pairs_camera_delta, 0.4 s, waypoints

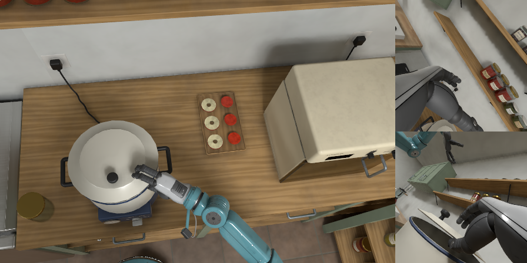R -155 133 942, -82 -14 56, -37 -63 -69, 35, tips 16 22 124, 21 72 125, 4 72 125. L -424 21 536, 57 -64 52, 80 30 -51, 96, tips 15 12 123, 21 -106 124, 4 -106 125. Camera 1240, 8 -38 -92

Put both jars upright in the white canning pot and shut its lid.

R: position x=+10 y=+10 z=+3 rotation rx=-0.1 ry=+0.0 rz=+0.0 grip=-1 thumb thumb_x=+0 thumb_y=+1 thumb_z=+0 index index_x=+0 index_y=-1 index_z=+0 middle middle_x=+0 middle_y=+0 middle_z=+0 | L: position x=+0 y=+0 z=+0
